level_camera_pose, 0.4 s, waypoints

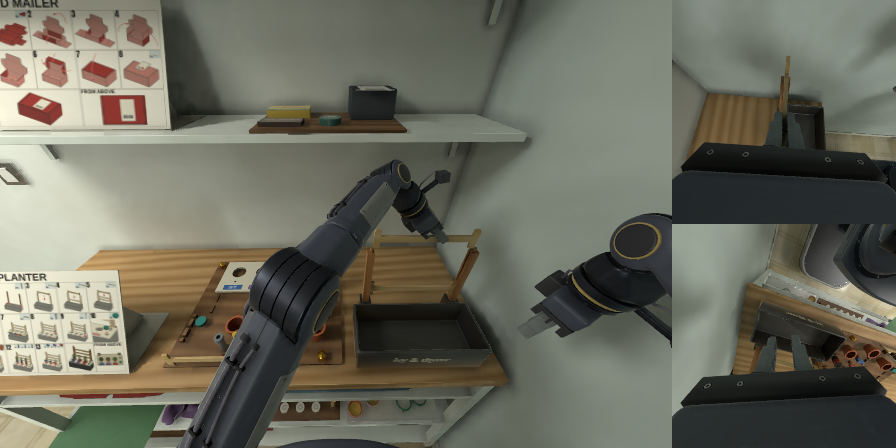R 353 386 219, -8 98 16, -90 0 -44, 21. L 271 364 448, 70 71 1, 1 0 -100, 5. Base. Camera 719, 0 59 81, 100 0 0
R588596305492598516410500456021 L568591362570571501501500400005 B500500500

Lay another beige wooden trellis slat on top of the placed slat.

L568594362570571501501500400000
